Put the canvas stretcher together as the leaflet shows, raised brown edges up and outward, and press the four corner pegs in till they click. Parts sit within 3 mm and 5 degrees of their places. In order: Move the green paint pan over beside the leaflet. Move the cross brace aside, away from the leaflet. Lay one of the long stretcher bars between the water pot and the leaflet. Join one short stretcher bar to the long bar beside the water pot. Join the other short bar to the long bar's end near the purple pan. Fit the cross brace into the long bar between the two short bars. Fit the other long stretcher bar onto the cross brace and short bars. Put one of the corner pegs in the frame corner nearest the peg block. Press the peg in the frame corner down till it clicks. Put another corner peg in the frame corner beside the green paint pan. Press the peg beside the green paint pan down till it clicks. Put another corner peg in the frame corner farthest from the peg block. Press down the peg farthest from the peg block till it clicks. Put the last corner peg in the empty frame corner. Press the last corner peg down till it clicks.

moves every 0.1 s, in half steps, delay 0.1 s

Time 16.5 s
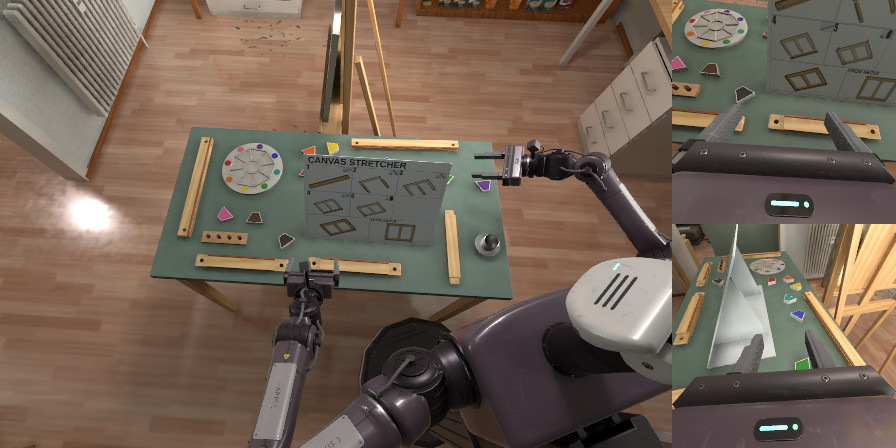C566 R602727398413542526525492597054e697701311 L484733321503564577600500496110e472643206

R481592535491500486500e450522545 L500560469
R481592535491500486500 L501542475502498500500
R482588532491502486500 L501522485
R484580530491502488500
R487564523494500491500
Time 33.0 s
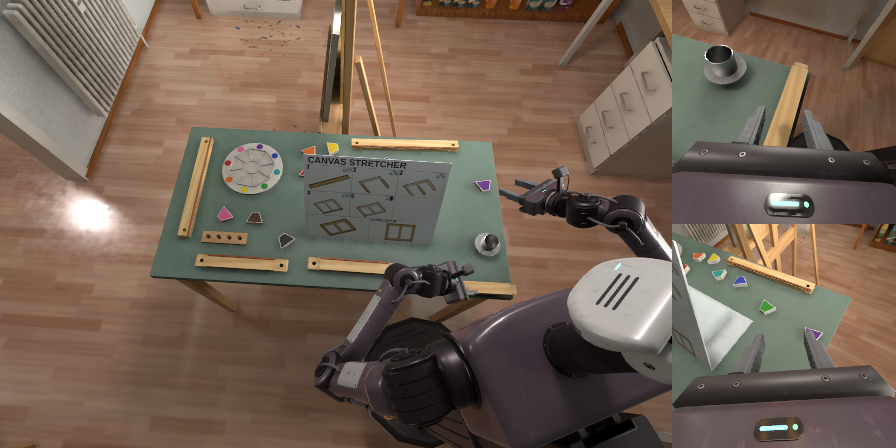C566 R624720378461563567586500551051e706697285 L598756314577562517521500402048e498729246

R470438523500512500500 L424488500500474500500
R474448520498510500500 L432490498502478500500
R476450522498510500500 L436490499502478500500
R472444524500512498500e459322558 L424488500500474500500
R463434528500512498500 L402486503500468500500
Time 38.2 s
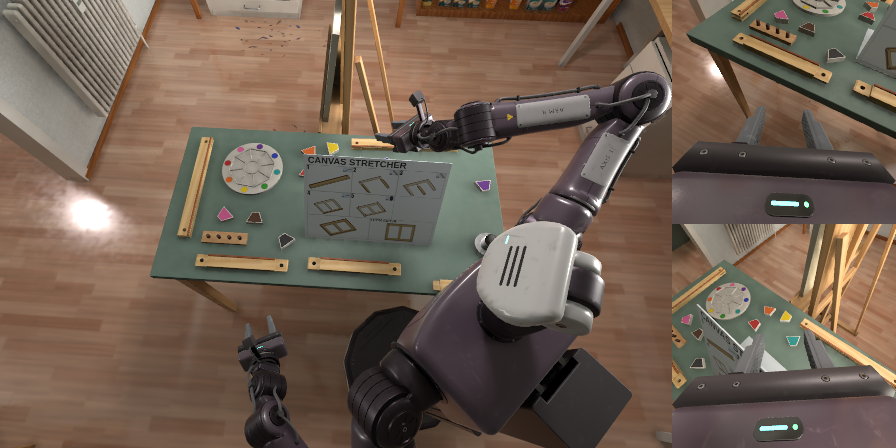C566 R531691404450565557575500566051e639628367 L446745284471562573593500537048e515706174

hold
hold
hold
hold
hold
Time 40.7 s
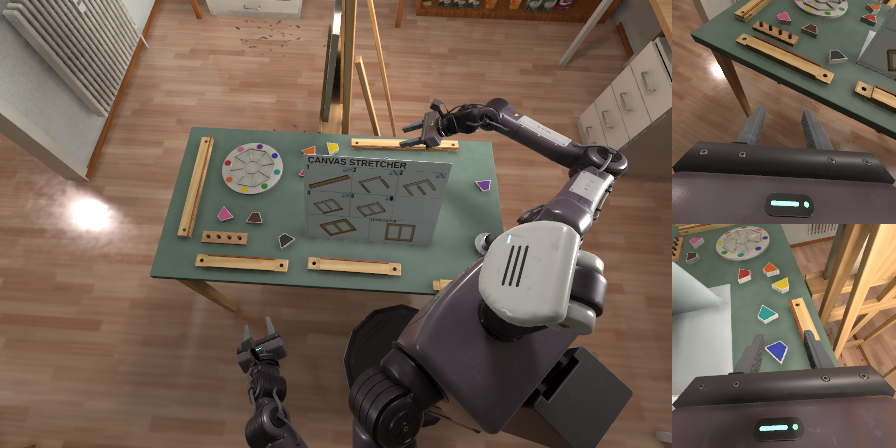C566 R554738433423562517521500598051e656679364 L445745282470562573593500538048e516705176

R527576547500482502500
R524572546500482502500
R519562543500484500500
R518548535502488500500
R514532526502492500500
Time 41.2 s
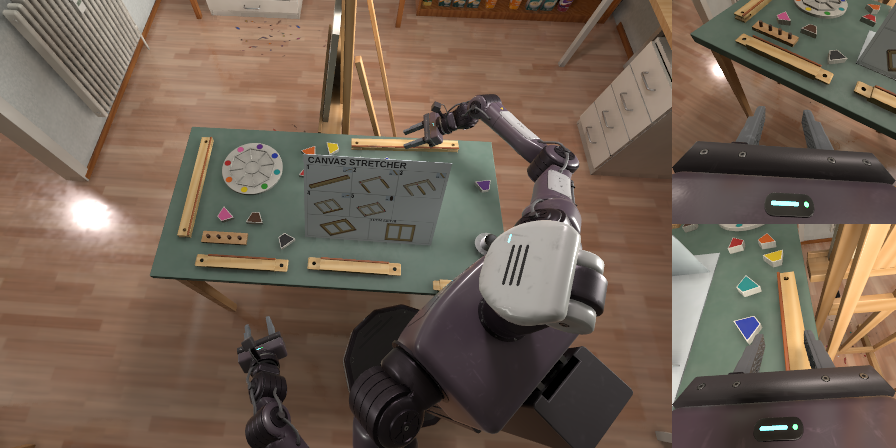C566 R560758446421561503504501600051e638691373 L446745282470562573593500538048e516705176

R511516512502496498500
R505502503
hold
hold
hold
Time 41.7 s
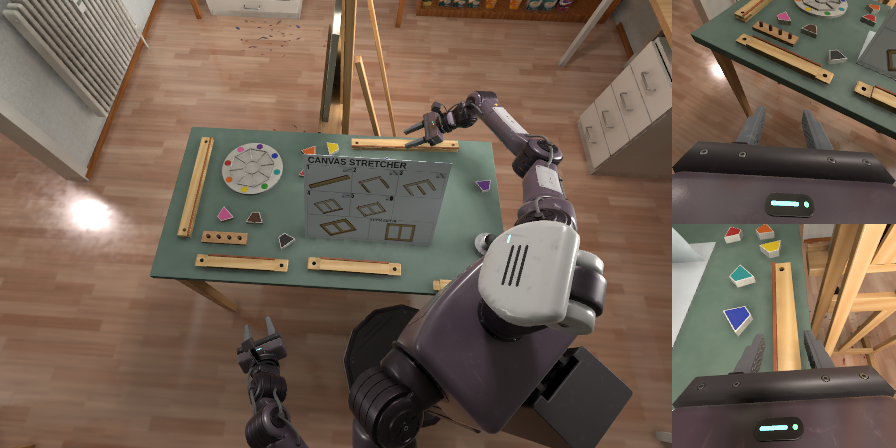C566 R562761448421561501502500600051e629690377 L446745282470562573593500538048e516705176

hold
R500496498 L499500496
R497496497 L497500497
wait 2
R502502498
R500518498e487502505
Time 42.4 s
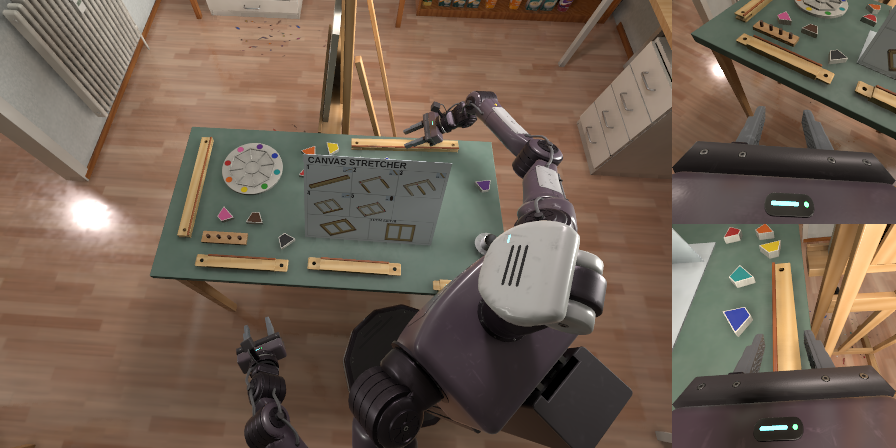C566 R561761448421561502502500600051e629690377 L445745282471562573593500538048e516705176

R498536498e479504507
R498538498e477506505
R498530498e478506505
R500516498500502500500e488504503
Re494502501
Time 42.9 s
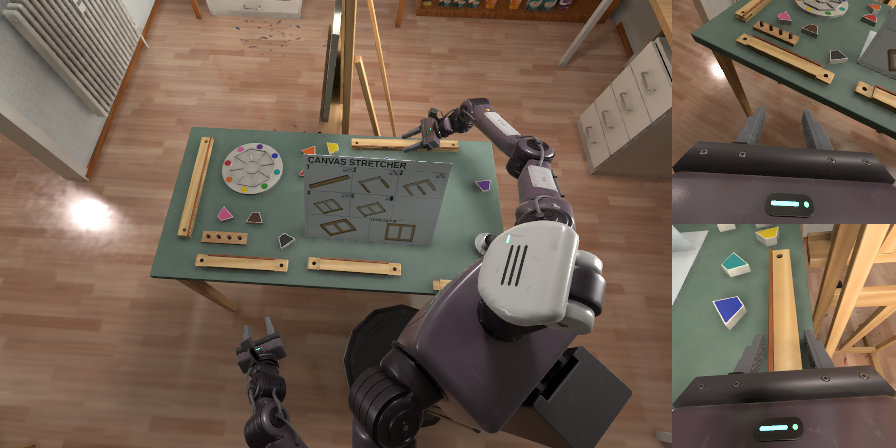C566 R561769449421561501502500600051e625691378 L445745282470562573593500538048e516705176

R501498496500500500500
R501498496500500500460 L502500498
R500498498500500500460
R500498498500500500460
hold
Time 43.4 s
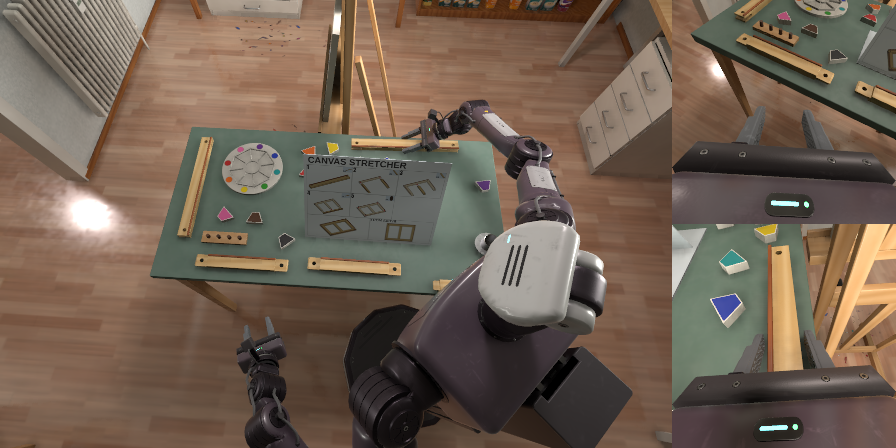C566 R561770449421561502502500600051e624692378 L445745282470562573593500538048e516705176

R502496498500500500460
R502496498500500500490
R501498496500500500490
R501498496500500500490
hold
hold
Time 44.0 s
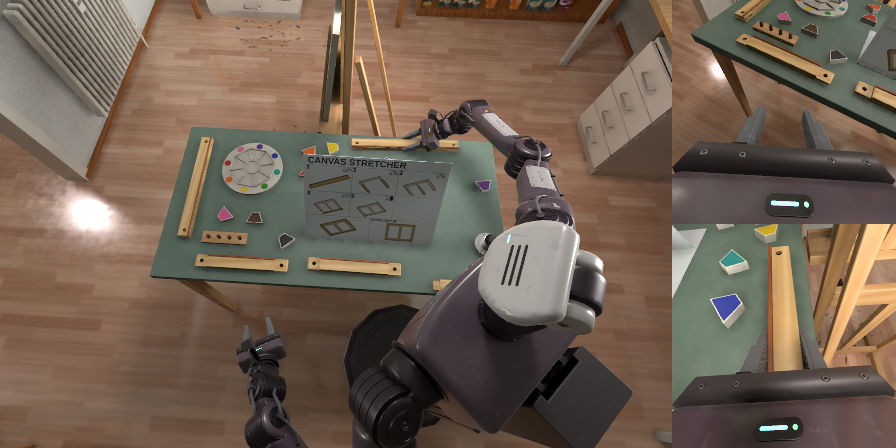C566 R561770449421561501502500600040e624692378 L445745282470562573593500538048e516705176

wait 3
R500492498 L500496498
R500480498e502484500 L500482498e498486500
R500464498e502466500 L502466498e500468500
R501452496e502458500 L501454496e498458500
R501446496e506458499 L501450496e496458499
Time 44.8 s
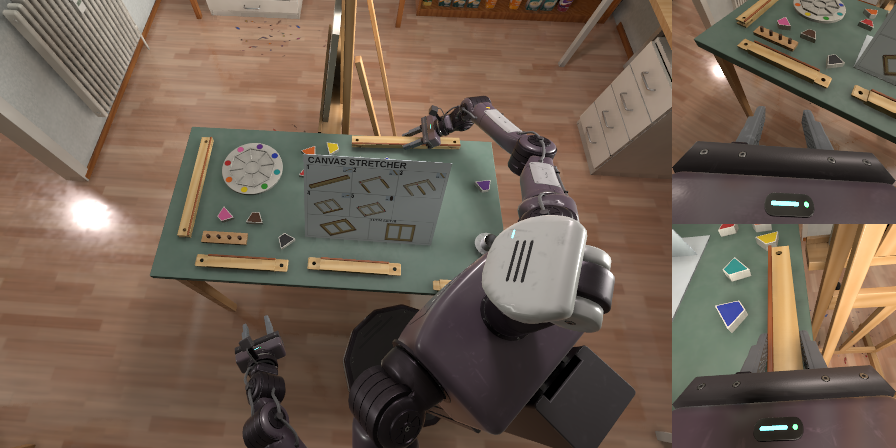C566 R561765449421561501502500600040e625688378 L445740282470562573593500538048e516702176

R501450496e504460499 L500454498e496460501
R499458496e496462501 L500460498e498462500
R499460496e494462501 L500464498e498462500
R499460496e494462501 L500466498e500462500
R501470496e486466501 L499472496e502462502
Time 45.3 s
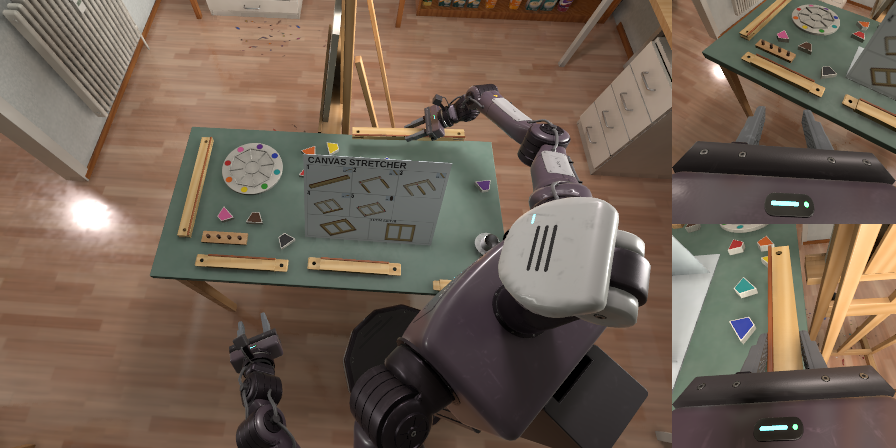C566 R561753449421561501502500600040e626676378 L445728282470562573593500538048e516690175

R501484496 L501486496
hold
R500498498
R500496498
hold
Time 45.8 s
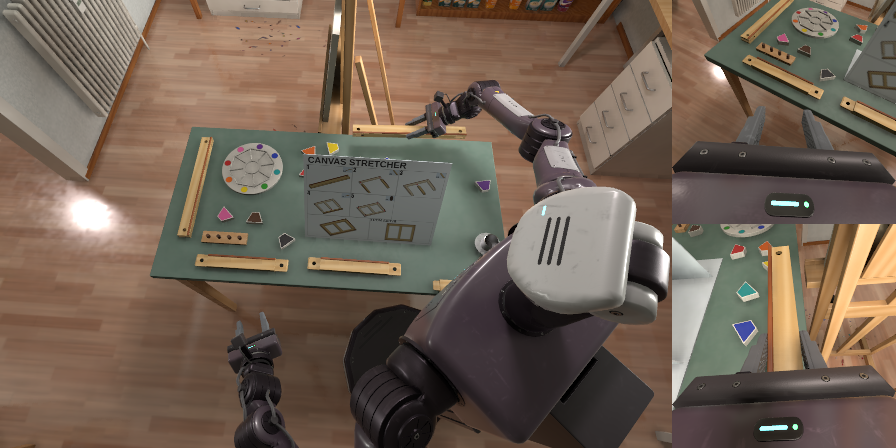C566 R561750449421561501502500600040e624672378 L445725282470562573593500538048e516686176

R500496492 L502502498
R493492477502498500500 L502522500
R484486456502496500500e556496484 L504544501
R476480436500494498500 L506562501
R470476418500492498500 L509572502502502502500
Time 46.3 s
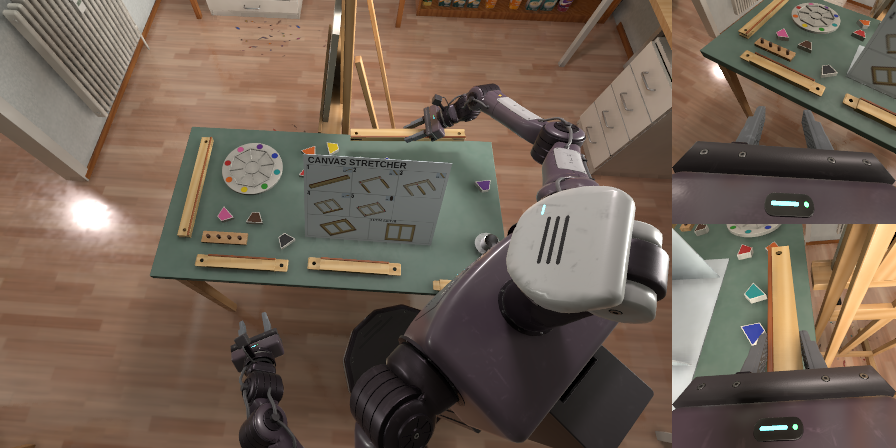C566 R559749443421562500500500600040e631672376 L446732283471562573593500537048e517687176

R464478410502490500500 L507564503
R462482408500490500500 L504548501
R464488410500490498500 L502524500
R468492417500490498500 L502506498
R476494434500492500500
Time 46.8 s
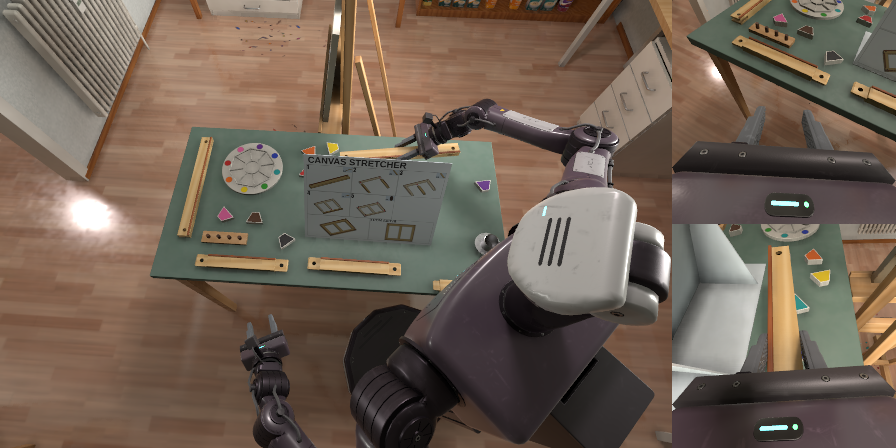C566 R549745419423564494492500600040e646668370 L447745284471561574593500537048e519690179

R482496453500494500500
R491498475
R498498490
hold
hold
hold
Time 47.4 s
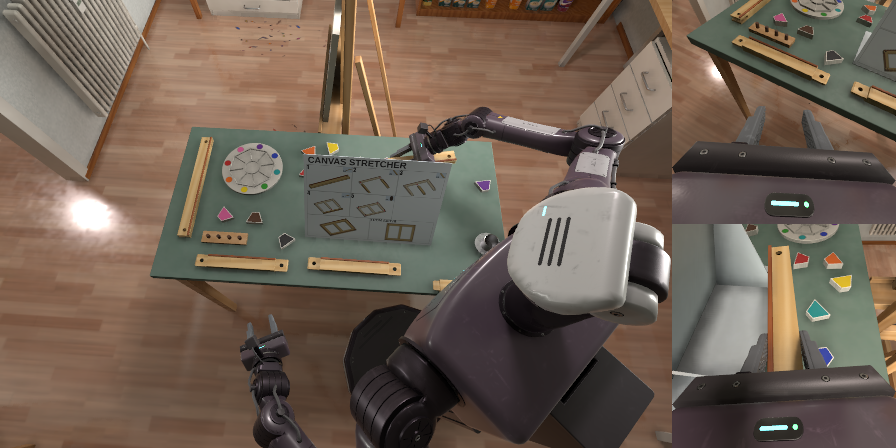C566 R546745411424564491488500599040e648667368 L447745284471561574593500537048e519690179

hold
hold
L501498496
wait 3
B499499496
B494498484
B487496468
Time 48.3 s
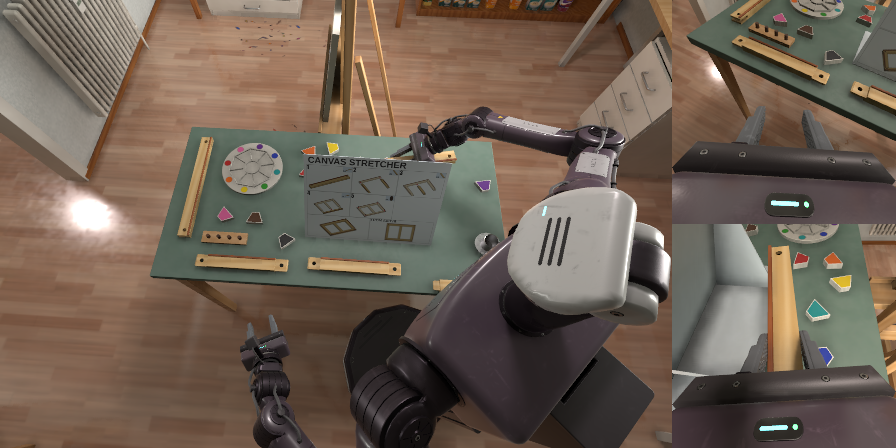C566 R546745411424564491489500599040e648667368 L447745284471561574593500536048e519690179

B481494453
B476492442
B474491435
R502498498 B473491433
B474492435
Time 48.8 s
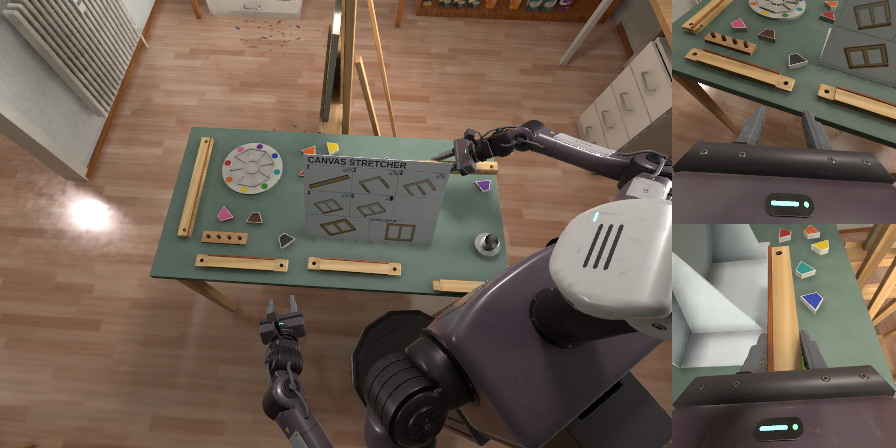C566 R584745407423564506507500600040e676666346 L464745300485561578598500519048e515690184

B477494443
B482495455
B488496470
B495498486
hold
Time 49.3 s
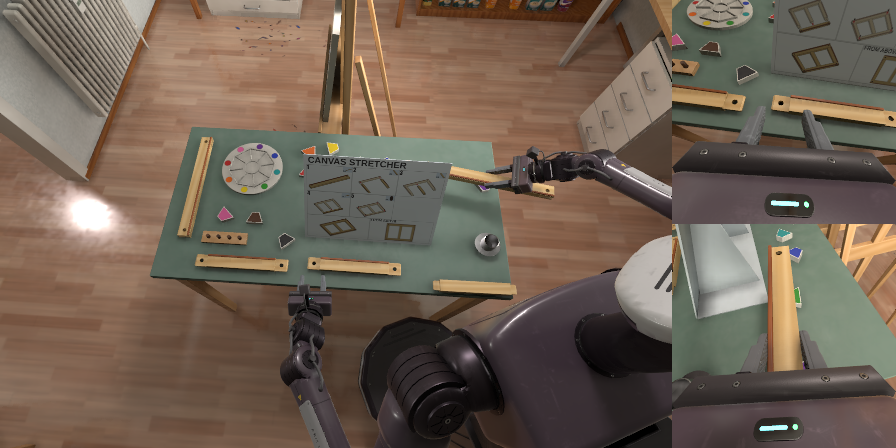C566 R622745396426564521526500596040e700667318 L483744314500561579600500499048e510690191

hold
hold
L501498496
hold
hold
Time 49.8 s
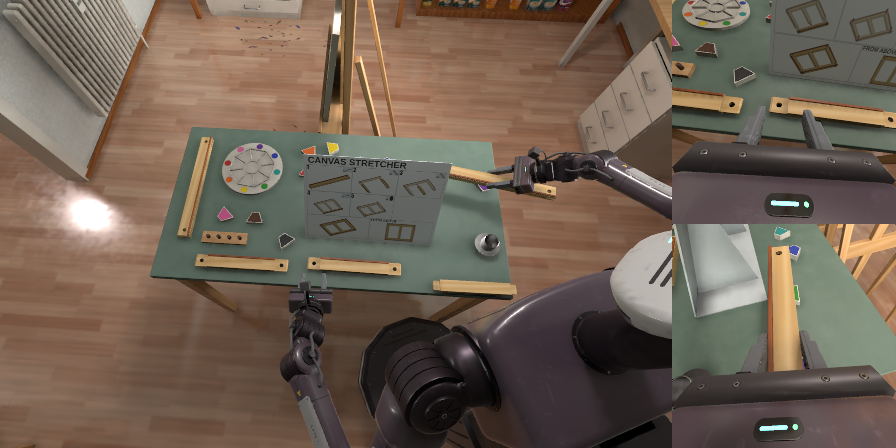C566 R622745396426564521527500596040e701667318 L483745316501561579600500499048e510690191

hold
hold
hold
R497470497500504500500 L502500502
R494446493500510500500 L507498505500502500500
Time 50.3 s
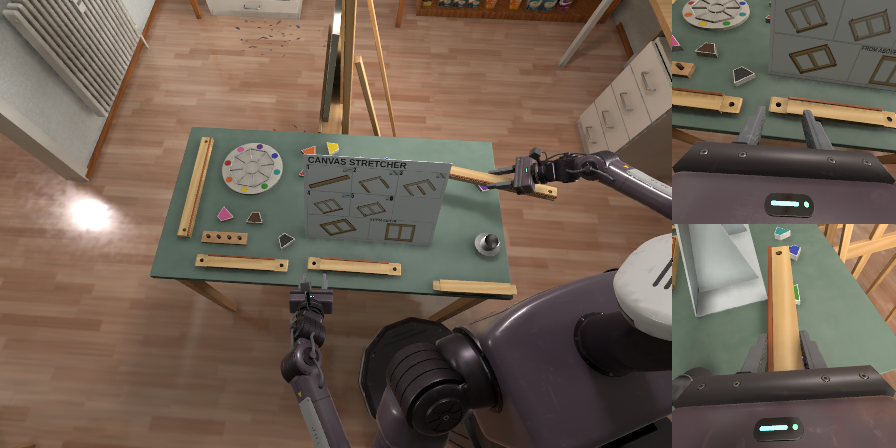C566 R623745396426564521527500596040e701667318 L483745315501561579600500499048e510690191

R489444486500520500500 L505498503
R480454482500530502500
R475468481502536502500 L500500498
R475482479500538502500
R477496480500538502500
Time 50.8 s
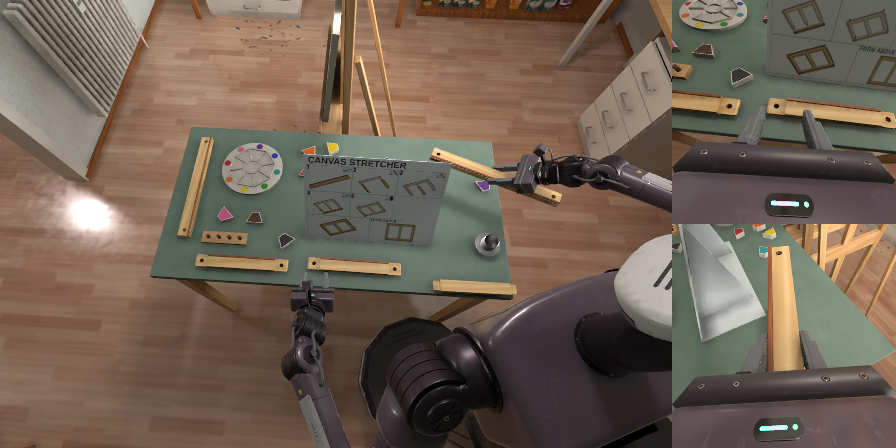C566 R619733393432564537548500588040e707655313 L484745316502561579600500498048e510691192

R479504480500538502500
R479508478500538502500
R479510478502538500500
R479514480502538500500
R479518480502538500500
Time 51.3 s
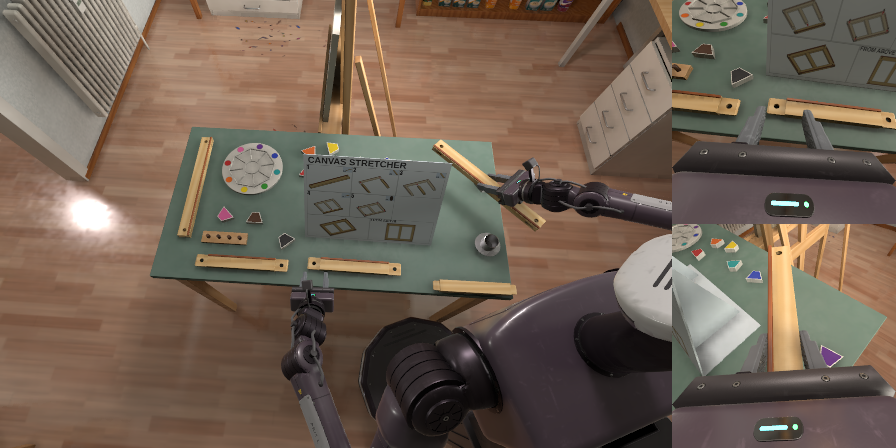C566 R612734388450563560576500564040e707657311 L484745317502561579600500498048e509691192

R479518478502538500500
R481520478500538502500
R481526478502538502500
R481530478502538500500
R483536477500538500500
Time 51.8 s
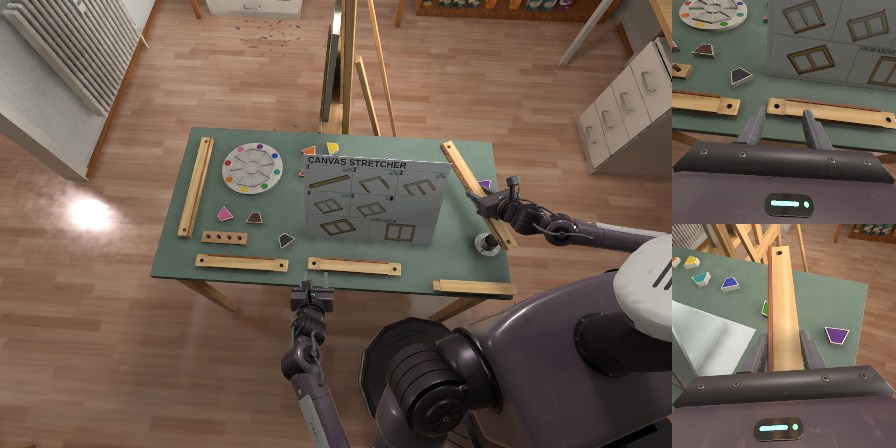C566 R607740383474562574595500532040e700678309 L484745317502561579600500498048e509691192

R483546477502538500500
R482562475502536500500
R485574479502532498500
R491568486502520498500
R496552493502510500500
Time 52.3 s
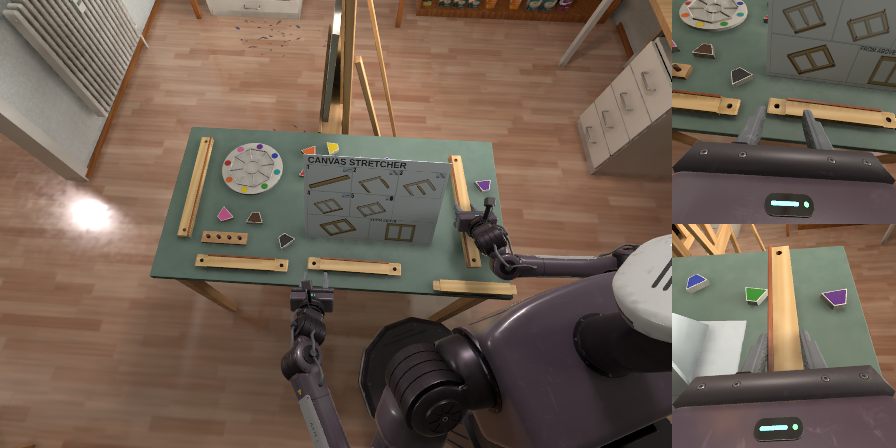C566 R602756376501562579600500498040e676703308 L484745317502561579600500498048e509691192

R502528498
hold
hold
hold
hold
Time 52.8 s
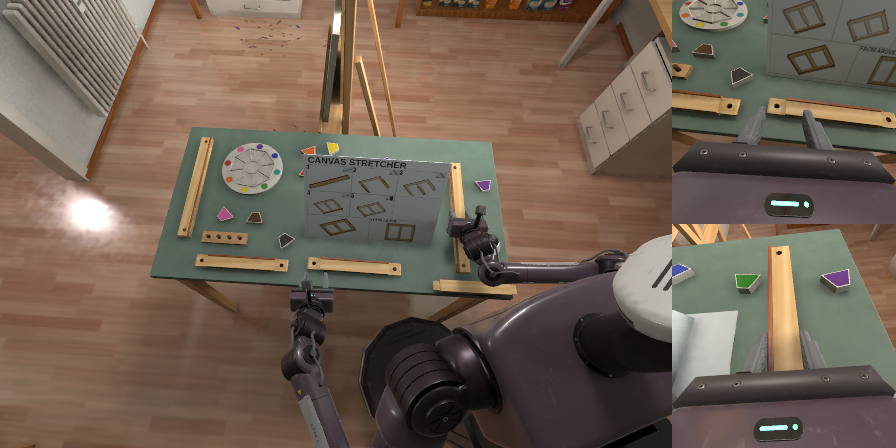C566 R601763375505561579600500494040e672706307 L484745316502561579600500498048e510691192

hold
R504498499 L504498499
hold
R504498499
L502498500
hold
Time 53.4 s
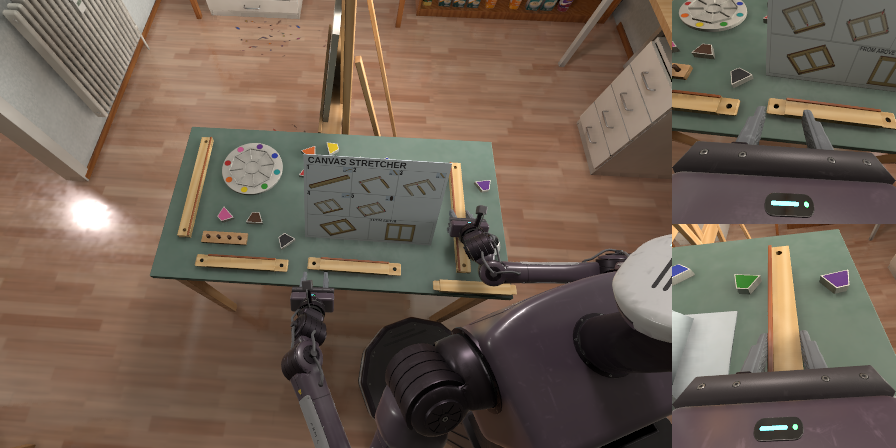C566 R601763376505561579600500494040e672706307 L484745317502561579600500498048e510691192

hold
R498514500
R496530501
R498532498
R500524498
R502514498
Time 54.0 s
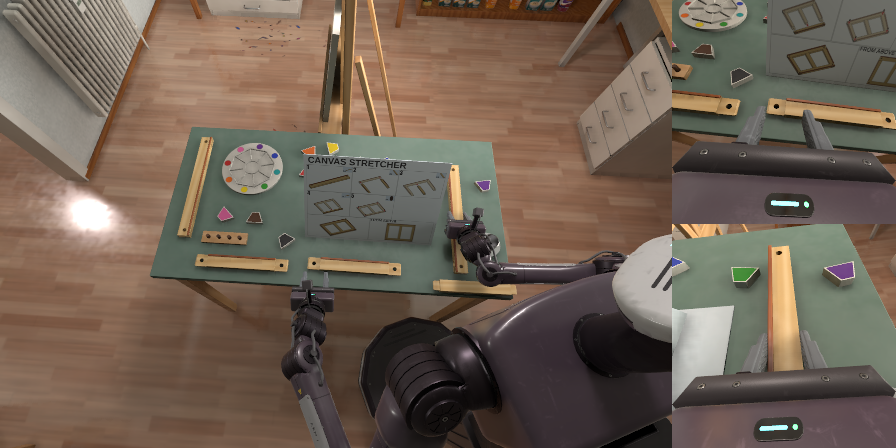C566 R601768376505561579600500494040e670707306 L484745317502561579600500498048e510691192

hold
hold
hold
R502500498500500500512
hold
hold
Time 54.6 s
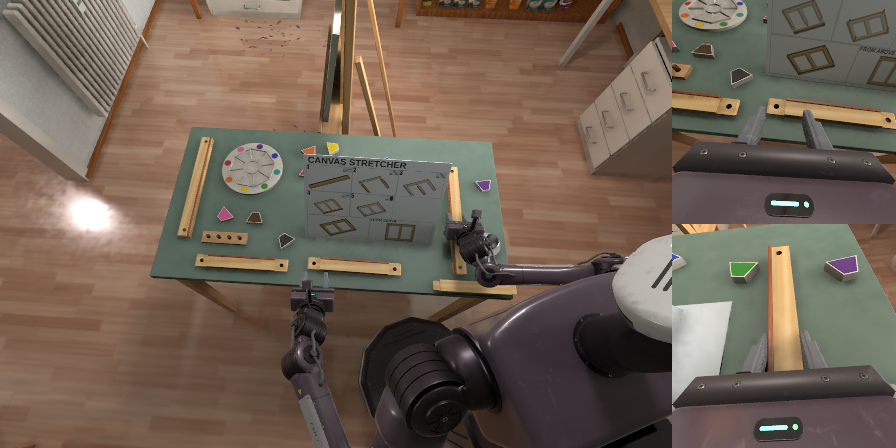C566 R601770376505561579600500494040e670707306 L484745317502561579600500498048e510691192

hold
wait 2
R502484500 L496500501500496500503
R502460500 L487500505500488500500
R503448516496500501500 L475502507500478500500
R503452542490500500500 L466504511500470500500
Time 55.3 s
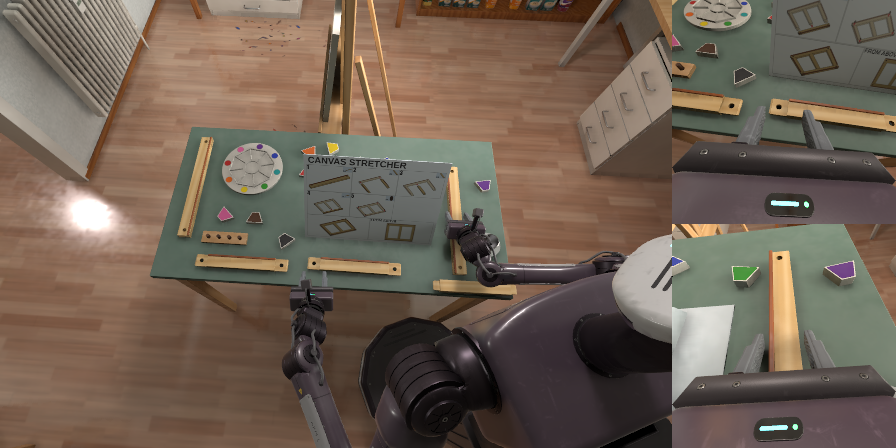C566 R601766376505561579600500494052e671707306 L482745317499561579600500502051e510692192

R504466567484500501500 L462508514500466500500
R505488581478500503500 L460506515500466500500
R509504578478500501500 L460506513500464500500
R509510561482500502500 L457508511500464500500
R506510538488500503500 L457510511500464500500e528536537
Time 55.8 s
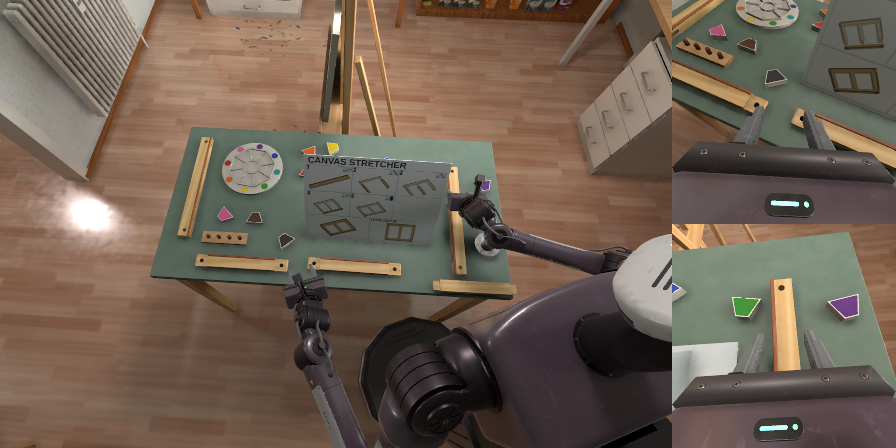C566 R602760394505573568600500494052e672706307 L472747321474561575595500533051e517699197

R503504514494500501500 L457510511500464500500e528536543
R500500502 L459510511500462500500e509530541
L459510511500462502500e479518535
L459510511500464502500e457510536
L459510511500464500500e445508540
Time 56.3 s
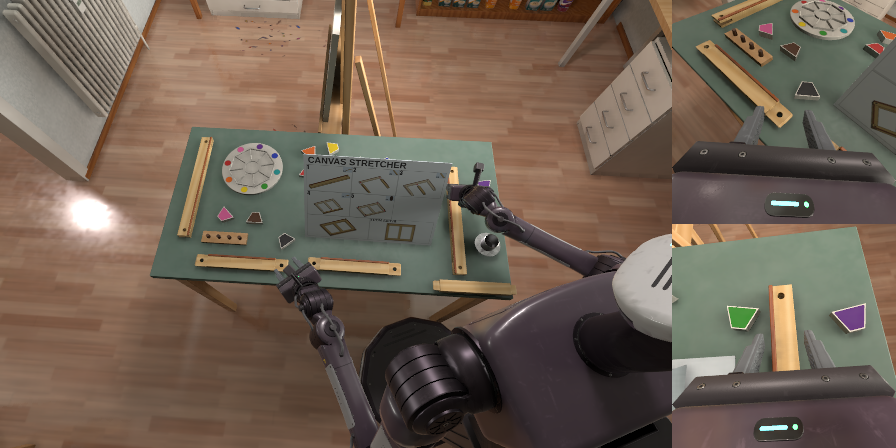C566 R602761399504577564600500494052e668709305 L460751325450561561577499563051e520707207

L457512509500464500500e451512549
L459512509500462500500e455512559
L461512508500462500500e459512566
L459514509500464502500e470514572
L461516508500464502500e467508577
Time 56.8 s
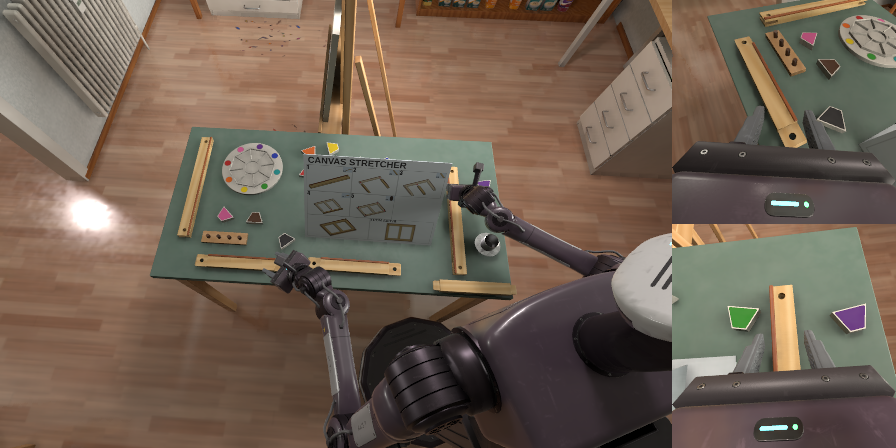C566 R602761399504577564600500494052e668708305 L448754328433562541551499586051e507709221

L461514508500462500500e471504582
L460514506500464500500
L465516508500466500500
L471514506500468500500
L478510505500476500500
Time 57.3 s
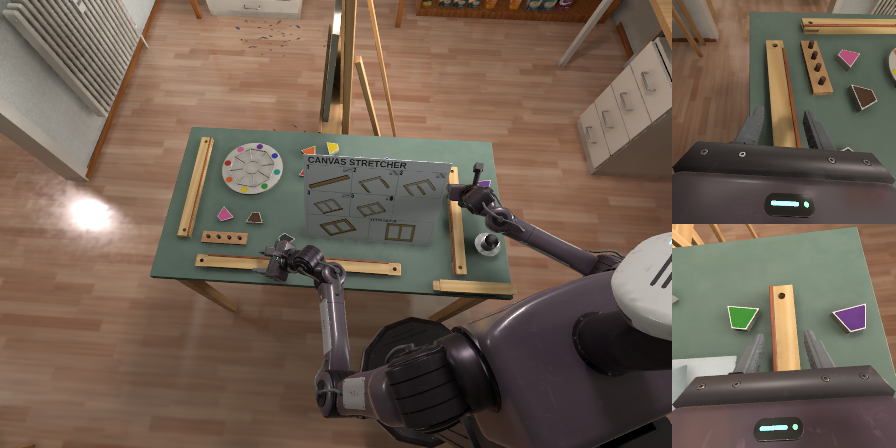C566 R602761399504577564600500494052e668708305 L437759331422561516519499598051e502711242

L486506501500486500500
L496500499500494500500
hold
L502498498
hold
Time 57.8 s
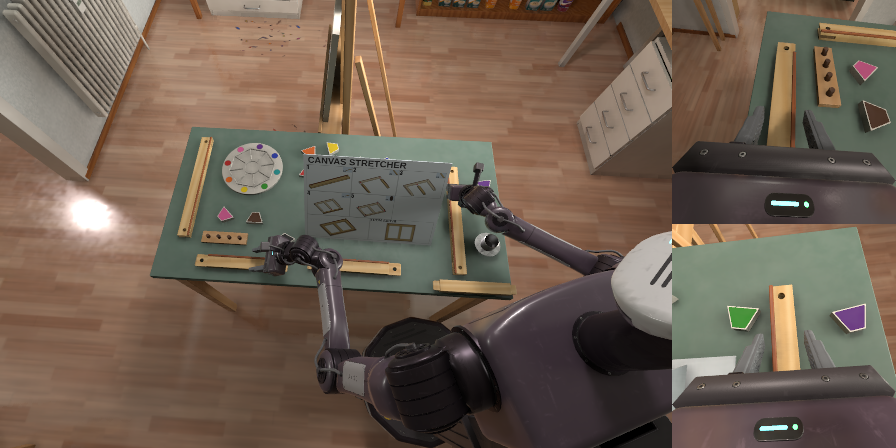C566 R602761399504577564600500494052e668708305 L434761332421561506507499600051e502711251

R500508500 L498508498
R501528504 L493528497498498500500
R501540506e481510498 L493540497
R503538503 L496538499500500502500
R502526500 L498526498
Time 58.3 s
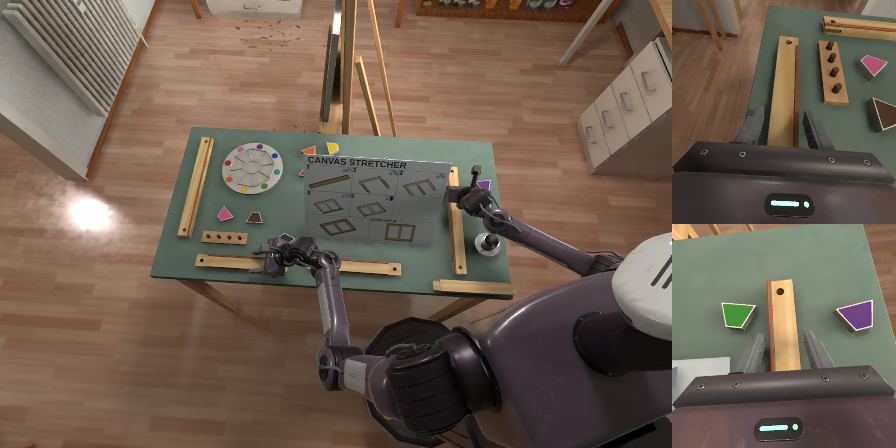C566 R602767400504577564600500494052e666709305 L432767332421561504506501600051e503712253

R502512498 L502510498
hold
R502498498
R502498500500498500460 L502498498500500500460
R502498500500500500460 L500498498500500500460
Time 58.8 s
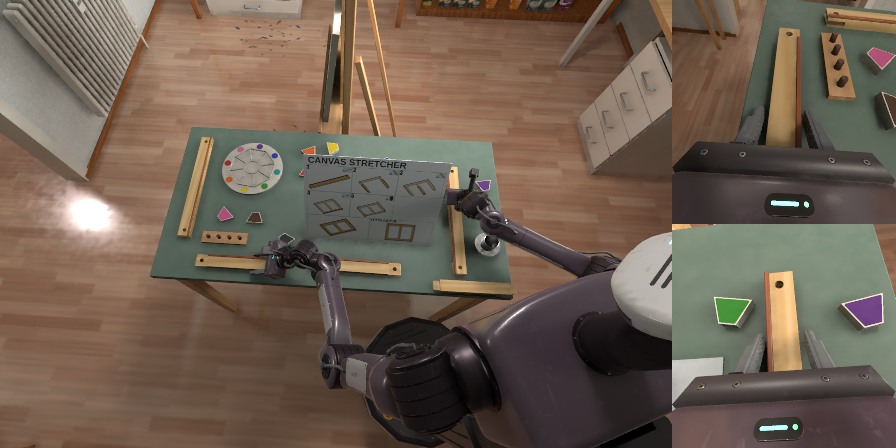C566 R602771400504577564600500494052e665710305 L432770332421561505506500600051e504712254

R502498498500500500460 L500498498500500500460
L502498500500500500460
L502498500500500500490
R502498500500500500460 L502498498500500500490
L502498498500500500490
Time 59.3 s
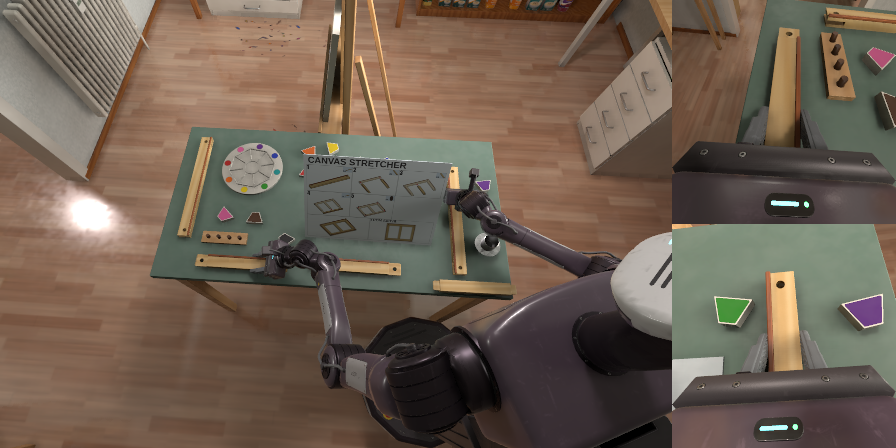C566 R602771400504577564600500494040e665710305 L432770332421561505506500600040e504712254

hold
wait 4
L503472497
L509444496500504500500
L534432487500514500500
L562434476500524500500
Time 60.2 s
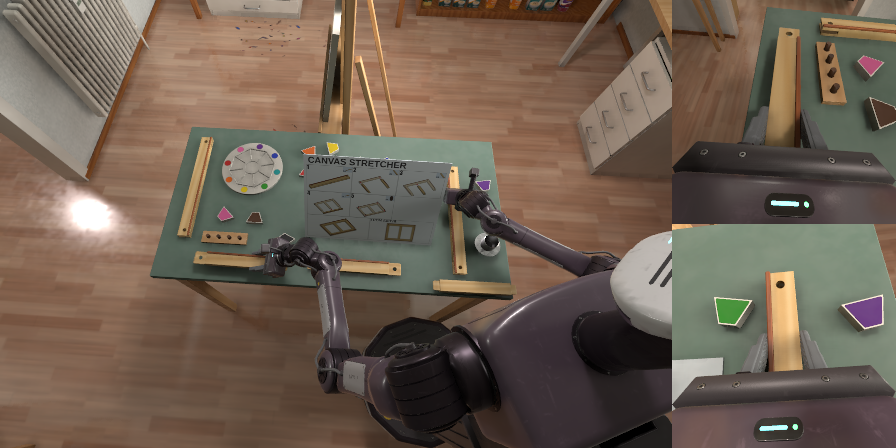C566 R602771400504577564600500494040e665710305 L434763332421561507509500600039e502711251

L582446470500532502500e474482407
L591462468500536502500e473474403
L597470467500538500500
L597472467500540500500
L596474469500540502500
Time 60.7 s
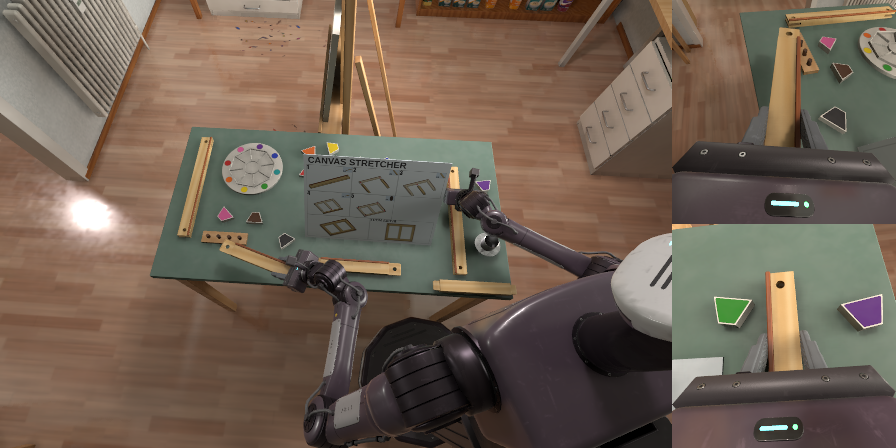C566 R603770400504577564600500494040e665710305 L457751323428561532540500592039e496706226

L598476473500538502500
L597476475500538500500
L595478477500538500500
L594482480500538500500
L594484480500538500500
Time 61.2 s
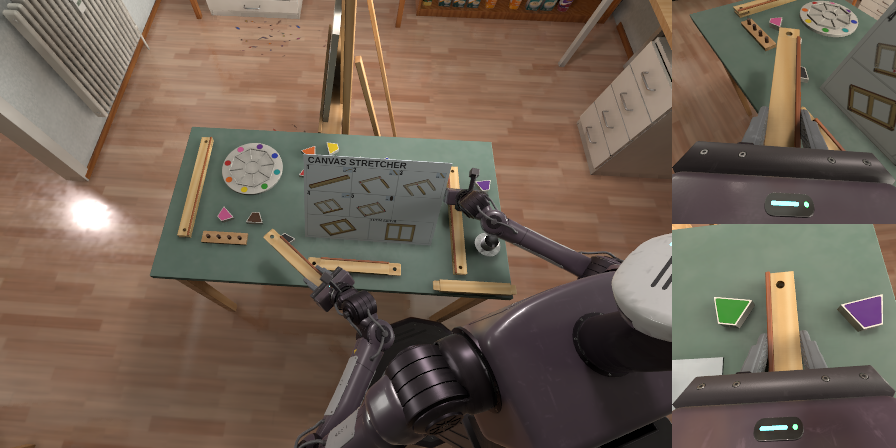C566 R603771400504577564600500494040e665710305 L484745316444561556571500571039e491694209

L594486482500540500500
L593486484502540500500
L593488486502538500500
L594490488500538500500
L592492490500538500500
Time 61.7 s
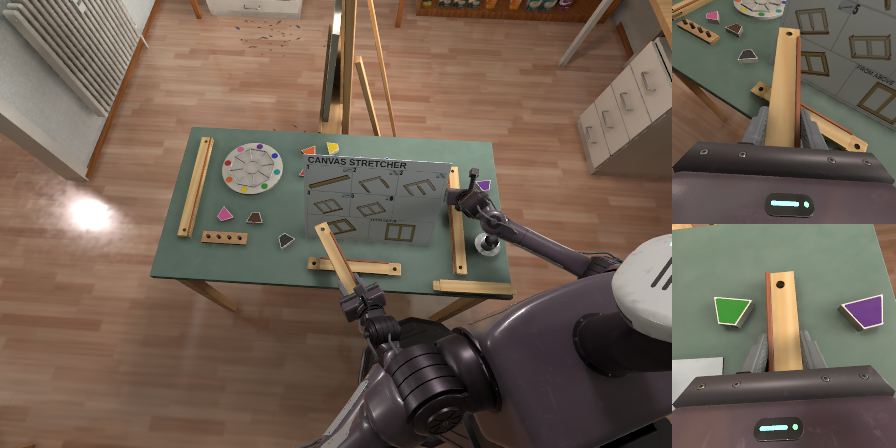C566 R602771400504577564600500494040e665710305 L509741312468561573592500540039e485684204

L591494493500538500500
L591496493500538500500
L591498493502538500500
L589500495502538500500
L589502497500540500500
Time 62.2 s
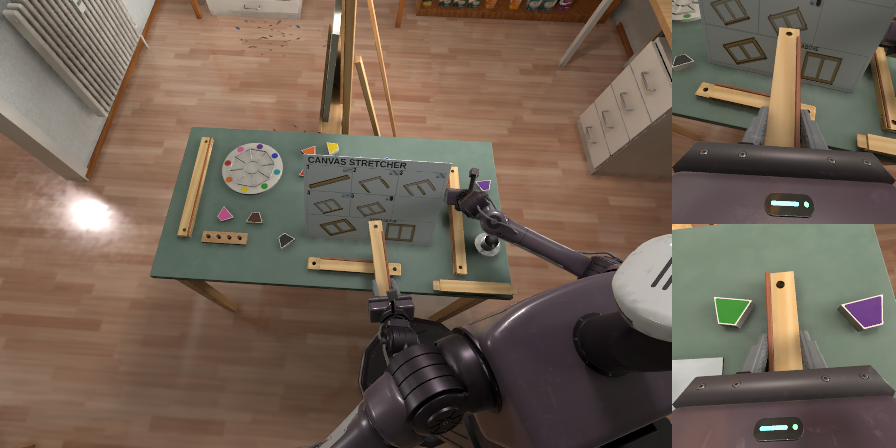C566 R603771400504577564600500494040e665710305 L534740310496561579600500505039e484682203

L588504500500540500500
L586504500500538500500
L586506500500538500500
L584508500500538500500
L582510503500538500500
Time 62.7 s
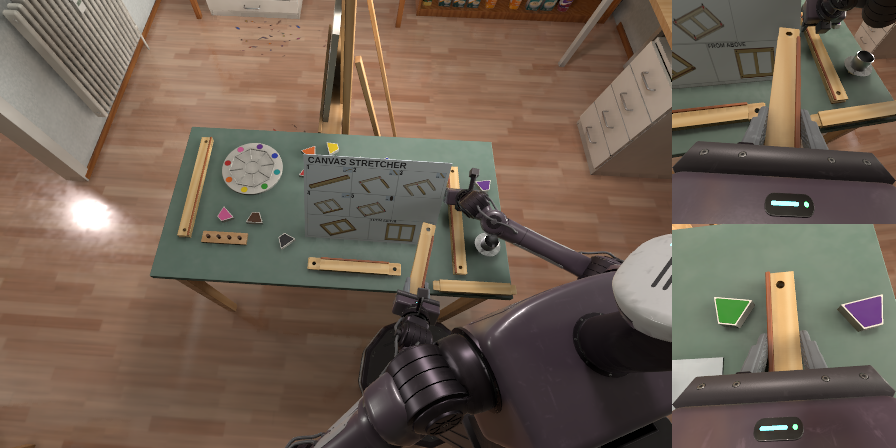C566 R603771400504577564600500494040e665710305 L558742310525561575595501468039e484686207

L583510507500538498500
L583514507500538498500
L579514507500540500500
L580514509500540500500
L578516512500538500500e528546555
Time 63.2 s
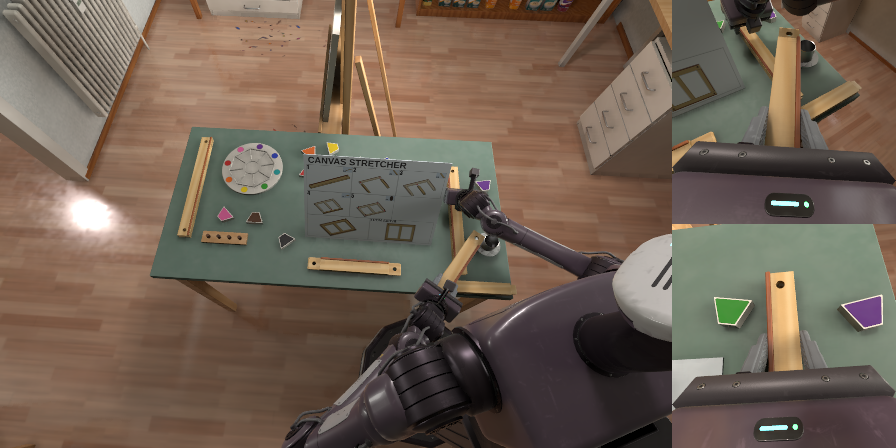C566 R603771400504577564600500494040e665710305 L581745312551561561577501436039e487696217

L577518514500538500500e533546560
L577520514500538500500
L575522515500538498500
L575522517500538498500
L574522519500538500500
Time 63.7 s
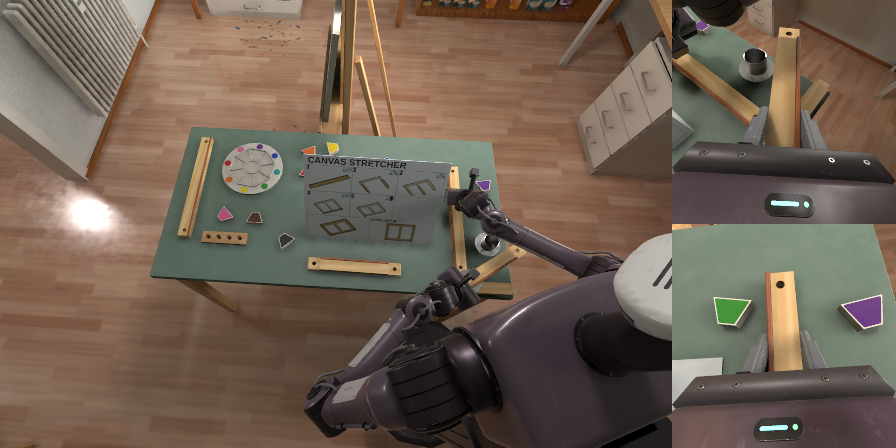C566 R603771400504577564600500494040e665710305 L602751316570560539548500412039e496708234

L572524519500538500500
L570524522500538500500e546510609
L570526522500538500500e545498615
L562524521500534500500e541486614
L555522519500532500500e538474610
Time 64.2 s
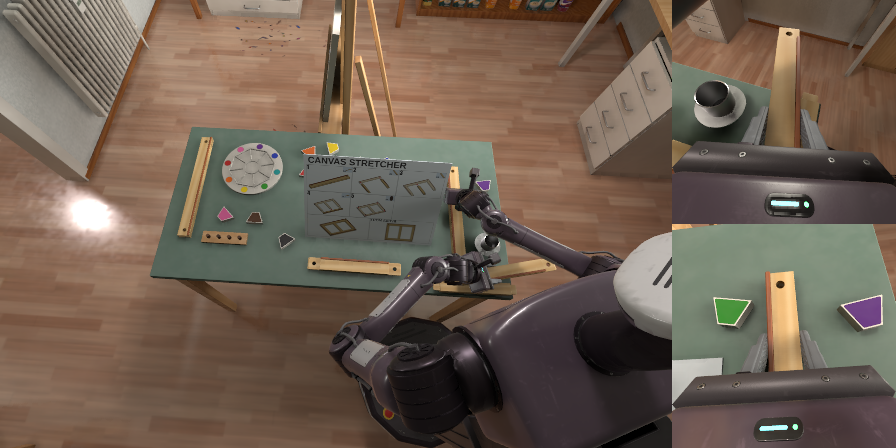C566 R603771400504577564600500494040e665710305 L623759322579561511514500401039e509712262

L547520517500528500500e539470594
L534514513500520500500e539476565
L515506505
L502498500502502500500
L497498497
